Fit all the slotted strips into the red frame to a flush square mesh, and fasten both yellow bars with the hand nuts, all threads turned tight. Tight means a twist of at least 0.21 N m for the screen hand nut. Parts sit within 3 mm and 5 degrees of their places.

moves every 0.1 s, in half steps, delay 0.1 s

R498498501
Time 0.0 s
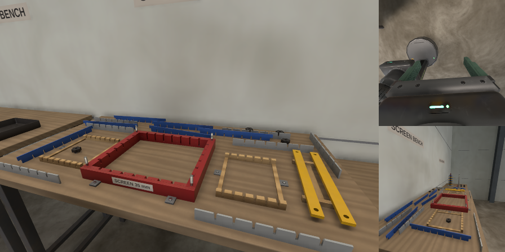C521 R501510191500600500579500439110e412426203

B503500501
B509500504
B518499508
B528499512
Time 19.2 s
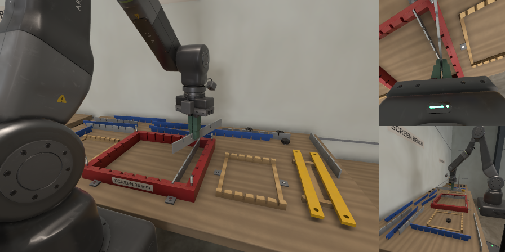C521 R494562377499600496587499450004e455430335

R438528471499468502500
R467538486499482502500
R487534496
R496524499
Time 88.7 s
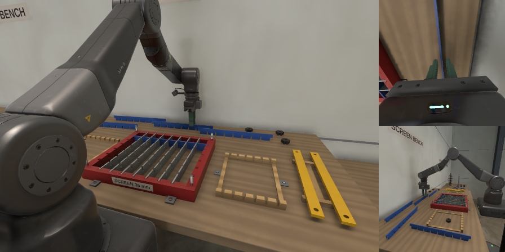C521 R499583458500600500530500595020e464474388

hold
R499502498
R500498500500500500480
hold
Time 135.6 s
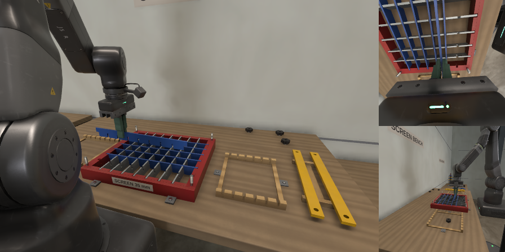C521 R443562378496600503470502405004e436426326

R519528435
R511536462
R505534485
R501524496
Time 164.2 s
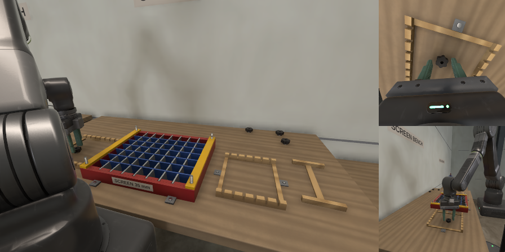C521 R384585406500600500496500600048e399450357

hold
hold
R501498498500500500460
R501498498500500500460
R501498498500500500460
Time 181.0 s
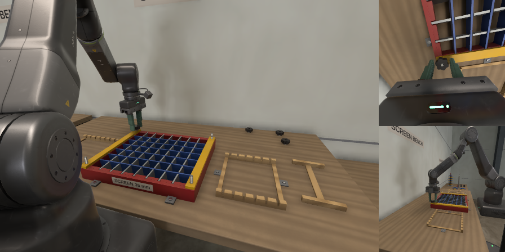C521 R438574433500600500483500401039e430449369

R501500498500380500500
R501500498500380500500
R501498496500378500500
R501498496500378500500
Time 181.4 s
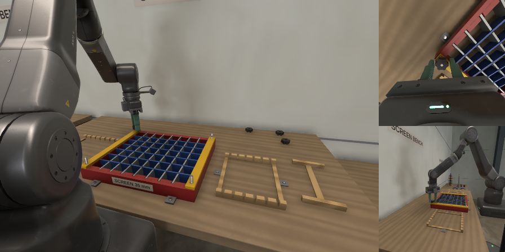C521 R438574433500600500566500425039e430449369

R501498498500380500500
R501498498500380500500
R501498498500380500500
R501498498500380500500
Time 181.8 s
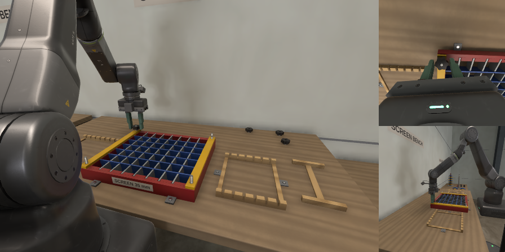C521 R438574433500600500600500505039e430449368

R501498498500380500500
R501498498500380500500
R501498498500378500500
R501500498500378500500
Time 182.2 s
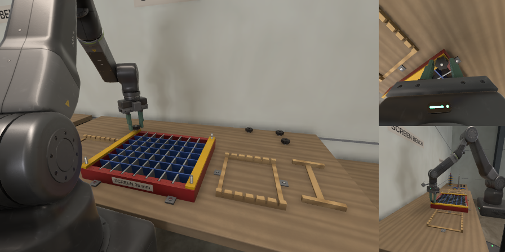C521 R438574433500600500559500581039e430449369

R501500498500380500500
R501498498500380500500
R501498496502380501500
R501498496502380501500
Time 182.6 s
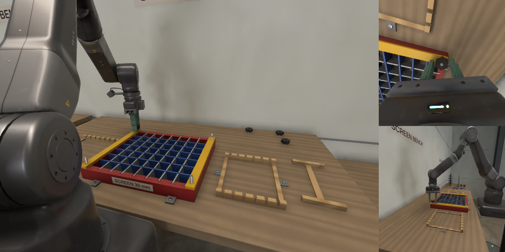C521 R437574433500600500474500597039e430449369

R502498499500380500500
R502498499500378500500
R501498498500390500500
R501498498500410500500
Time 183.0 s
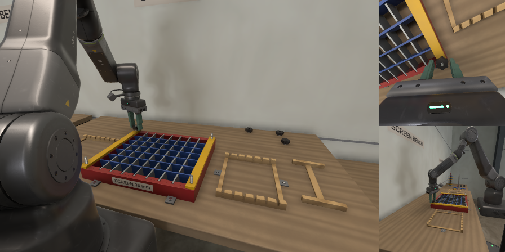C521 R438574433500600500409500541039e430449369

R501498498502438501461
R501498498502472501500
hold
R501498498500500500500
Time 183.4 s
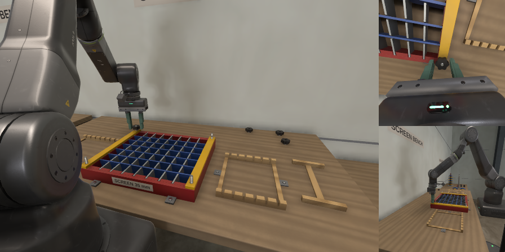C521 R438574433500600500400500505034e430449368

hold
hold
R503500497500516500500
R503500497500544500500
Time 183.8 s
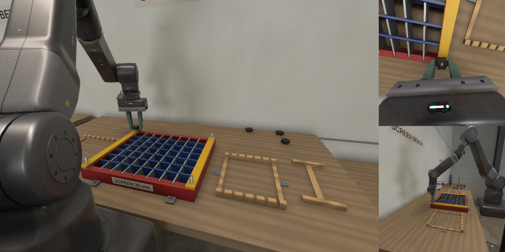C521 R437574433500600500400500506032e430449368

R503500497500576500500
R501500498500602500500
R501500498500616500500
R501500498500622500500
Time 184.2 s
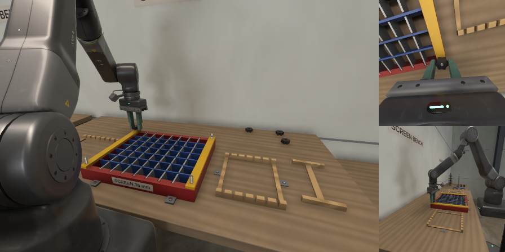C521 R437574433500600500422500562032e430449369

R503500497500622500500
R503500497500620500500
R503500497500620500500
R502500499500620500500
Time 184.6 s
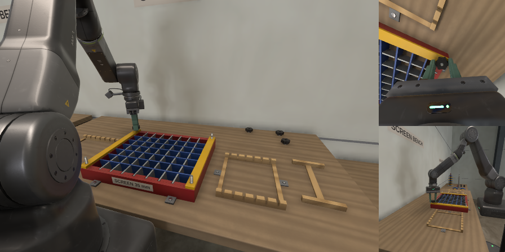C521 R437574433500600500499500600032e430449369

R501500498500620500500
R501500498500622500500
R502500499500622500500
R502500499500620500500
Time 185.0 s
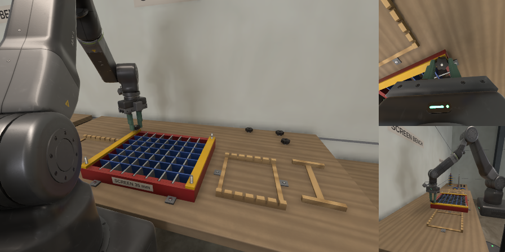C521 R437574433500600500578500563032e430449369

R502500499500620500500
R502500499500622500500
R502500499500622500500
R502500499500620500500
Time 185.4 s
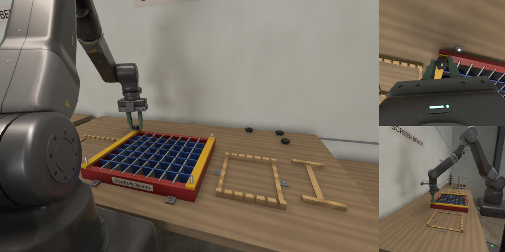C521 R437574433500600500598500479032e430449369

R502500499500620500500
R502500499500620500500
R502500499500622500500
R502500499500622500500
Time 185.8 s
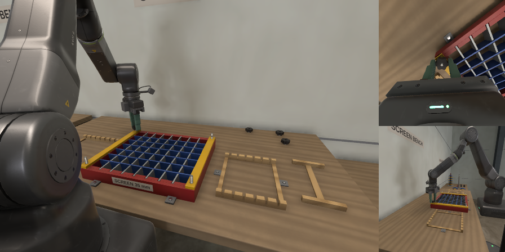C521 R437574433500600500545500411032e430449369

R502500499500620500500
R502500499500620500500
R502500499500622500500
R503500497500622500500
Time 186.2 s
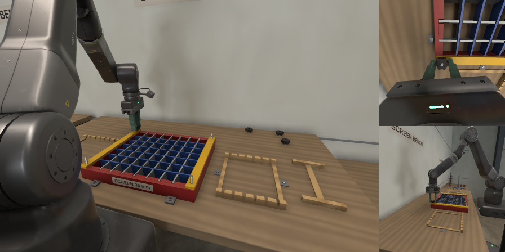C521 R437574433500600500458500409032e430449369

R503500497500610500500
R503500497500590500500
R503500497500562500500
R503500497500528500500
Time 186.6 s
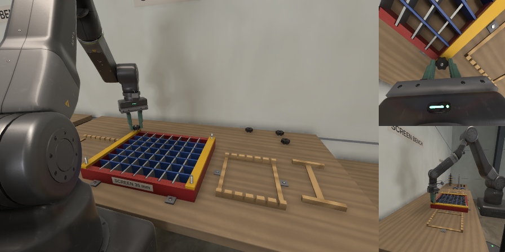C521 R437574433500600500408500461032e430449369

hold
hold
R503500497500500500510
R503500497500500500507
hold
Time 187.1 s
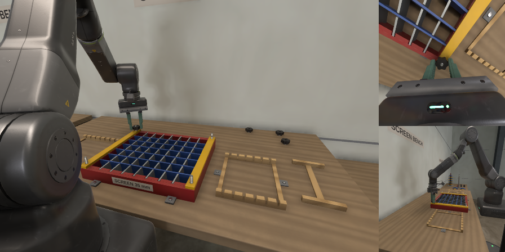C521 R437574433500600500405500468032e430449369

hold
R501498498500494500500
R499496498500470500500
R501498498500440500500
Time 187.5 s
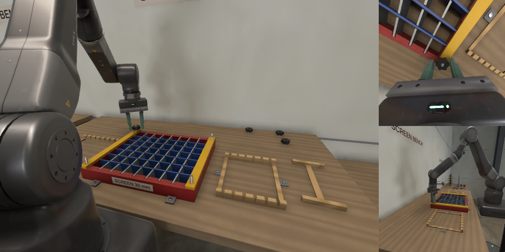C521 R438574433500600500407500464039e430449369

R501498498500410500500
R501498498500390500500
R501498498500382500500
R501498498500380500500
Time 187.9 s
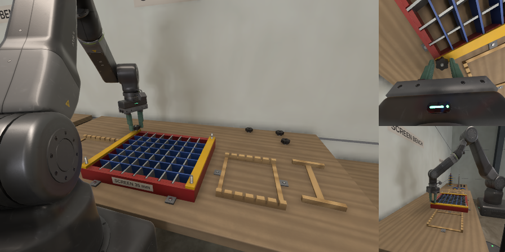C521 R438574433500600500451500413039e430449369

R501500498500380500500
R501498498500378500500
R501498498500378500500
R501498498500380500500
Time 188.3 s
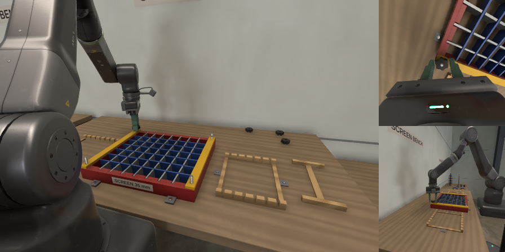C521 R438574433500600500538500408039e430449369

R501500498499380502500
R501498496499380502500
R503498497500380500500
R501498498502380501500
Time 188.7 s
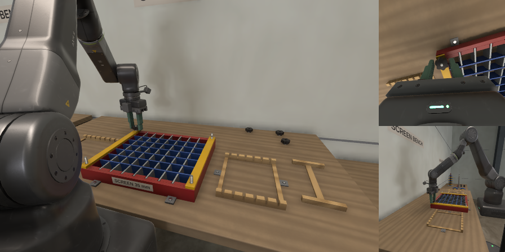C521 R438574433500600500596500471039e430449369

R501498498500378500500
R501498498500378500500
R501500498500380500500
R501500498500380500500
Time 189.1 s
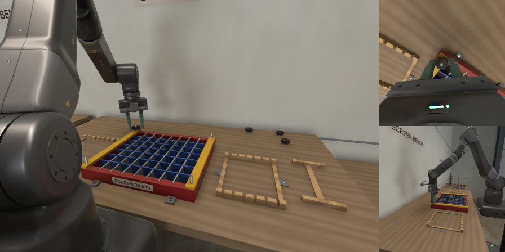C521 R438574433500600500582500557039e430449369

R501498498502380501500
R501498498502380501500
R501498498500380500500
R501498498500378500500
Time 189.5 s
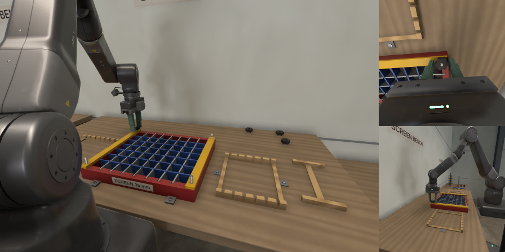C521 R438574433500600500508500600039e430449369

R501498498500378500500
R503498497500380500500
R501498498502380501500
R501498498502384501500
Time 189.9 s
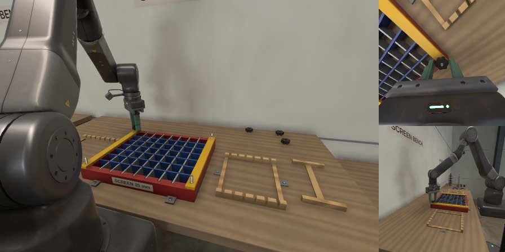C521 R438574433500600499427500568039e430449369

R501498498500400500500
R501498498500422500461
R501500498500454500500
hold
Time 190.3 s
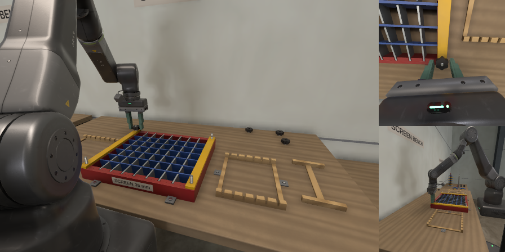C521 R438574433500600500400500508039e430449369

hold
hold
hold
R502498499500506500500
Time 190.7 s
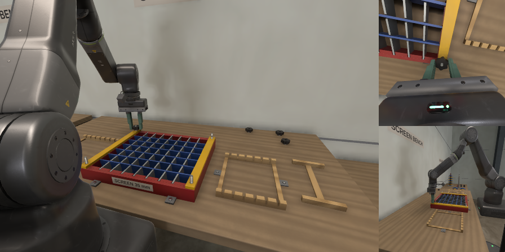C521 R437574433500600500400500505031e430449369

R502498499500530500500
R502498499502560501500
R502498499500590500500
R502498499500610500500
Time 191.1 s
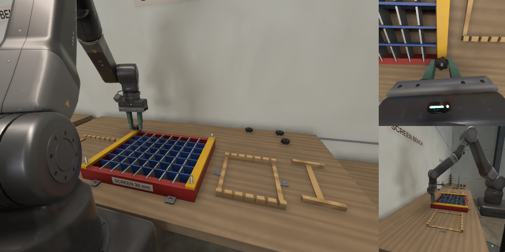C521 R437574433500600500406500535031e430449369

R502498499500618500500
R502498499500622500500
R502498499500622500500
R502498499500622500500
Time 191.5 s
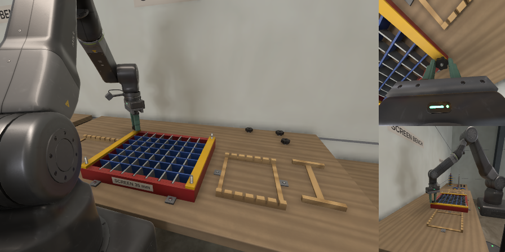C521 R437575433500600500467500594031e430449369

R502498499500622500500
R502498499500620500500
R502498499500620500500
R502498499500622500500
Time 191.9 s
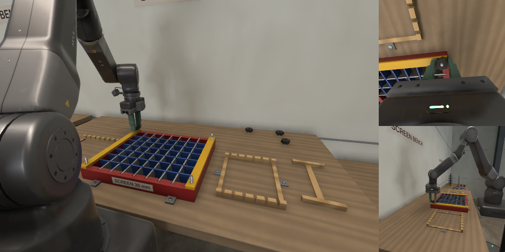C521 R437575433500600500552500585031e430449369

R502498499500622500500
R502498499500622500500
R502498499500622500500
R502498499500620500500
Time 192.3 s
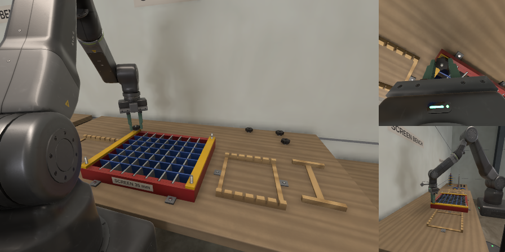C521 R437575433500600500599500512031e430449369

R502498499500620500500
R502498499500622500500
R502498499500622500500
R502498499500622500500
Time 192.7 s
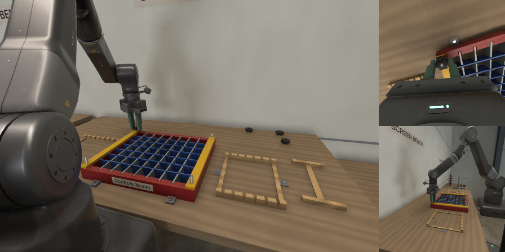C521 R437575433500600500572500430031e430449369

R502498499500622500500
R502498499500620500500
R502498499500620500500
R502498499500622500500
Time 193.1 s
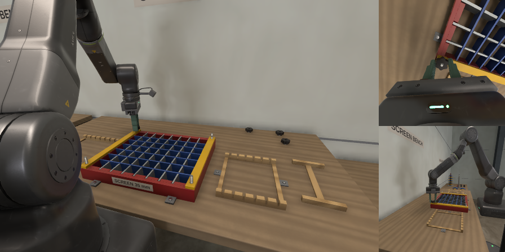C521 R437575433500600500491500400031e430449369

R502498499500622500500
R502498499500618500500
R502498499500602500500
R502498499500580500500
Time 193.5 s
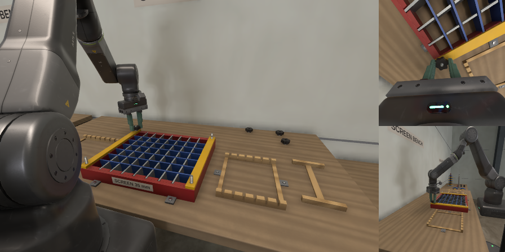C521 R437575433500600500418500443031e430449369

R502498499500544500500
R502498499502516501500
hold
hold
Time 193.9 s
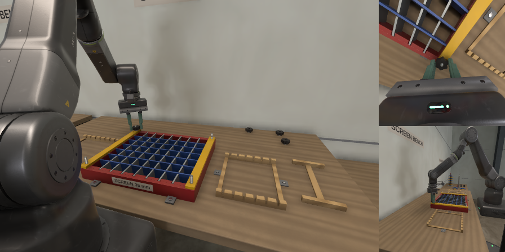C521 R437575433500600500405500468031e430449369

R502498499500500500510
R502498499500500500508
hold
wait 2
R501498496
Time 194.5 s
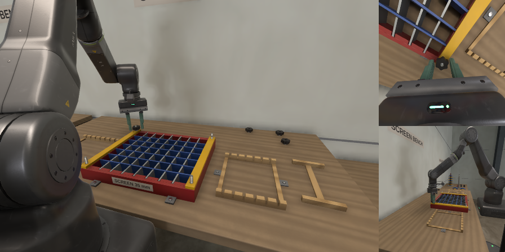C521 R438575433500600500405500468039e430449369

R499498496502496501500
R501498498502484501500
R501498498500466500500
R501498498500432500500
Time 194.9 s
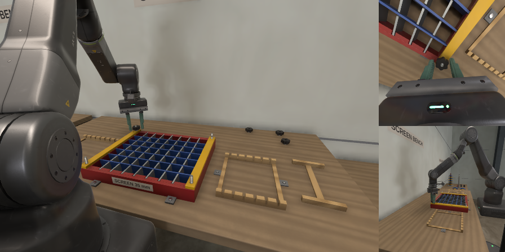C521 R438575433500600500408500460039e430449369

R501498498500398500500
R501498496500382500500
R501498496500380500500
R501498498500380500500
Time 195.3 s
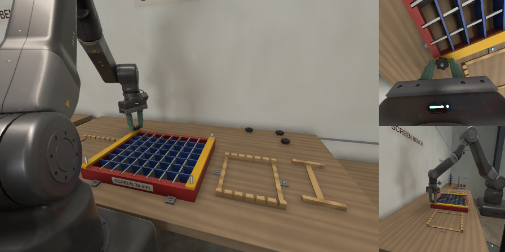C521 R438575433500600500459500409039e430449369

R501498498500380500500
R501500498500380500500
R501498498500380500500
R501498498500380500500
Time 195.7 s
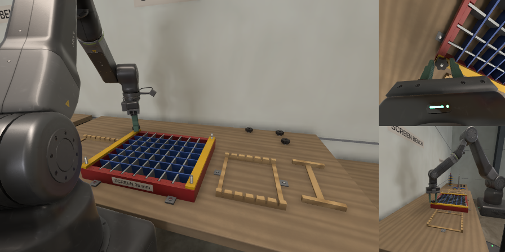C521 R438575433500600500545500411039e430449369

R501498498500384500500
R501498498500414500500
R501498498500448500461
R501498498500476500500
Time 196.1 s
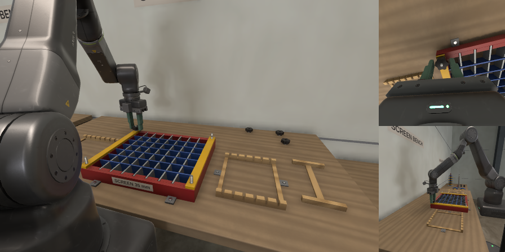C521 R438575433500600500593500463039e430449369

hold
hold
hold
hold
hold
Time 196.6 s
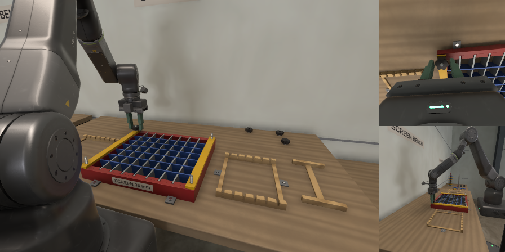C521 R438575433500600500595500469039e430449369

hold
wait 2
R503500497500502500500
R503500497500514500500
R501500496500534500500
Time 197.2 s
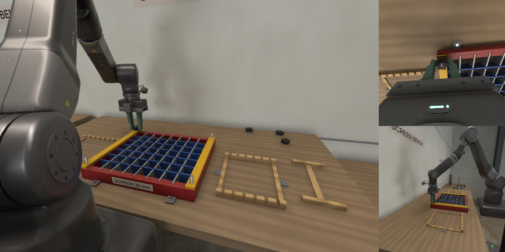C521 R437575433500600500595500468032e430449369

R501500496500570500500
R501500496500602500500
R501500496500618500500
R501500496500620500500
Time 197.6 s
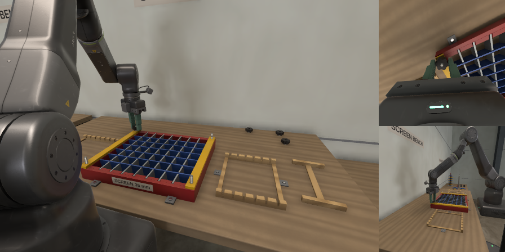C521 R437575433500600500561500421032e430449369

R502500499500620500500
R502500499500620500500
R502498499500622500500
R501498498500622500500
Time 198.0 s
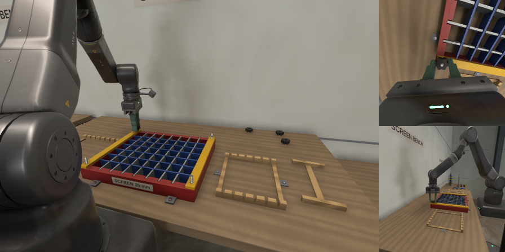C521 R437575433500600500477500403032e430449369

R501498498500622500500
R501500498500616500500
R502500499500588500500
R502498499500554500500
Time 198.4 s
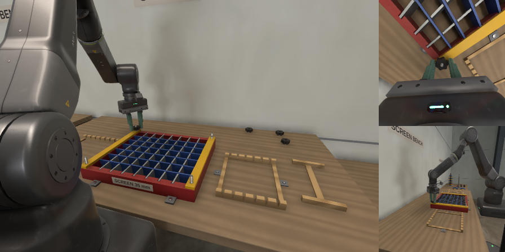C521 R438575433500600500413500451032e430449369

R501498498500528500500
hold
hold
hold
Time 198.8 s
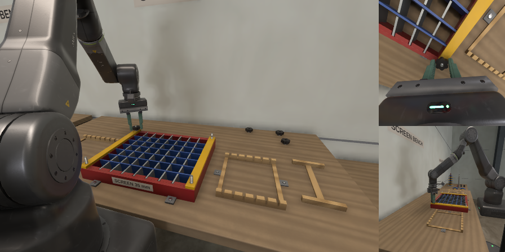C521 R438575432500600499406500466032e430449369

hold
R502498499502504501516
hold
R502498499500502500500
hold
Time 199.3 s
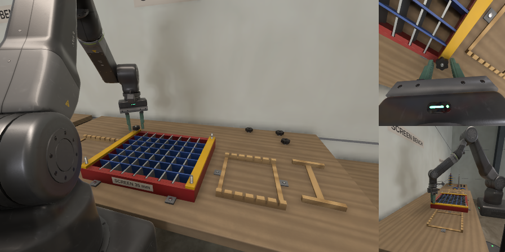C521 R438575433500600500406500467048e430449369

hold
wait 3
R499498498
hold
hold
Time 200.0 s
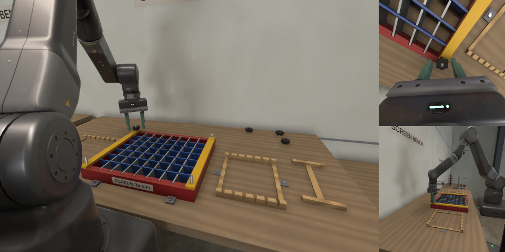C521 R437575433500600500405500467048e430449369

hold
R503486497
R509474497500494500500
R531464495502480501500
R557462492500462500500
